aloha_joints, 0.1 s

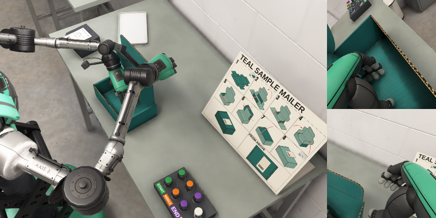R joints 78 63 -70 110 74 -46 47, 545 -136 1108, 9 47 -88, 97 16 18, 52, tips 15 13 124, 21 80 125, 4 80 125, -12 80 121, -27 83 109. L joints 44 26 -52 82 76 -68 -56, 467 27 837, 1 -1 -100, 0 100 -1, 50, tips 16 -15 124, 21 -81 126, 4 -79 125, -12 -81 122, -27 -83 109. Torso joints 316. Base. Camera 166 -849 1947, 30 53 -79, 86 -51 -1
[0.760, 0.451, -0.911, 1.424, 1.321, -1.191, -0.971, 0.52, 0.016, -0.015, 0.124, 0.021, -0.081, 0.126, 0.004, -0.079, 0.125, -0.012, -0.081, 0.122, -0.027, -0.083, 0.109, 1.369, 1.092, -1.224, 1.913, 1.300, -0.799, 0.822, 0.54, 0.015, 0.013, 0.124, 0.021, 0.080, 0.125, 0.004, 0.080, 0.125, -0.012, 0.080, 0.121, -0.027, 0.083, 0.109, 0.316, 0.000, 0.000, 0.000]

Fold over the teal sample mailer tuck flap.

[0.752, 0.444, -0.925, 1.400, 1.305, -1.183, -0.979, 0.37, 0.018, -0.020, 0.125, 0.021, -0.078, 0.126, 0.004, -0.079, 0.126, -0.012, -0.080, 0.122, -0.027, -0.083, 0.109, 1.457, 0.996, -1.239, 1.942, 1.104, -0.987, 0.985, 0.54, 0.015, 0.013, 0.124, 0.021, 0.080, 0.125, 0.004, 0.079, 0.125, -0.012, 0.080, 0.121, -0.027, 0.083, 0.109, 0.315, 0.000, 0.000, 0.000]
